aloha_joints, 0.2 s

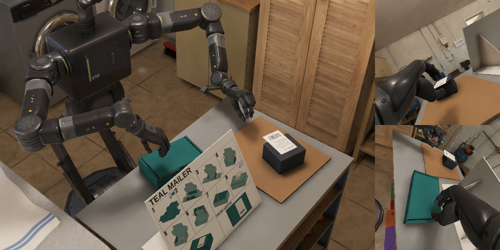R joints 89 42 -82 103 87 -62 6, 476 -78 1003, -5 -2 -100, 55 83 -4, 20, tips 16 31 123, 21 65 125, 4 67 125, -12 68 122, -27 69 109. L joints 89 73 -119 107 -61 -37 151, 560 320 980, 76 -24 -60, -60 9 -80, 30, tips 15 -24 125, 24 -69 125, 6 -69 125, -10 -40 66, -22 -39 60. Torso joints 303. Base. Camera 1538 -876 2279, -56 50 -66, 68 73 -1
[1.548, 1.274, -2.069, 1.865, -1.068, -0.644, 2.627, 0.31, 0.015, -0.024, 0.125, 0.024, -0.069, 0.125, 0.006, -0.069, 0.125, -0.010, -0.040, 0.066, -0.022, -0.039, 0.060, 1.545, 0.725, -1.430, 1.802, 1.521, -1.075, 0.099, 0.21, 0.016, 0.031, 0.123, 0.021, 0.065, 0.125, 0.004, 0.067, 0.125, -0.012, 0.068, 0.122, -0.027, 0.069, 0.109, 0.303, 0.000, 0.000, 0.000]

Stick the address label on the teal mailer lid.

[1.454, 1.187, -2.047, 1.653, -1.238, -0.773, 2.773, 0.32, 0.015, -0.024, 0.125, 0.024, -0.069, 0.125, 0.006, -0.069, 0.125, -0.010, -0.040, 0.066, -0.021, -0.038, 0.059, 1.505, 0.763, -1.397, 1.788, 1.627, -1.061, -0.152, 0.26, 0.015, 0.026, 0.124, 0.021, 0.067, 0.125, 0.004, 0.067, 0.125, -0.012, 0.067, 0.122, -0.027, 0.069, 0.109, 0.303, 0.000, 0.000, 0.000]
